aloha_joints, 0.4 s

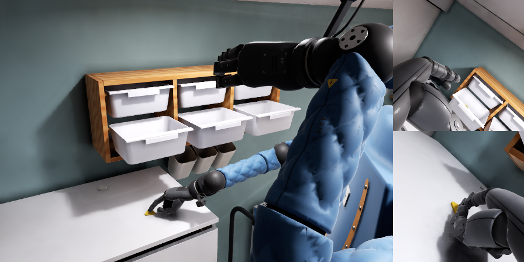R joints 50 32 -66 85 7 -55 72, 633 -190 1203, 32 4 -95, 94 -11 31, 0, tips 36 77 95, 30 110 121, 6 40 65, -13 38 60. L joints 80 35 -13 133 75 -93 118, 348 111 1762, 16 -95 -27, -99 -16 -2, 96, tips 17 13 122, 29 -106 124, 6 -107 125, -18 -107 121. Torso joints 721. Camera 318 675 1827, 22 -92 -32, -97 -24 0
[1.403, 0.616, -0.225, 2.328, 1.311, -1.624, 2.051, 1.00, 0.017, 0.013, 0.122, 0.029, -0.106, 0.124, 0.006, -0.107, 0.125, -0.018, -0.107, 0.121, 0.864, 0.563, -1.159, 1.480, 0.130, -0.960, 1.259, 0.00, 0.036, 0.077, 0.095, 0.030, 0.110, 0.121, 0.006, 0.040, 0.065, -0.013, 0.038, 0.060, 0.721]

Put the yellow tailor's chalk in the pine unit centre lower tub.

[1.400, 0.617, -0.224, 2.331, 1.310, -1.623, 2.051, 1.00, 0.017, 0.013, 0.122, 0.029, -0.106, 0.124, 0.006, -0.107, 0.125, -0.018, -0.107, 0.121, 0.951, 0.555, -1.148, 1.459, 0.295, -1.011, 1.182, 0.00, 0.036, 0.077, 0.095, 0.029, 0.109, 0.121, 0.006, 0.040, 0.065, -0.013, 0.038, 0.060, 0.722]
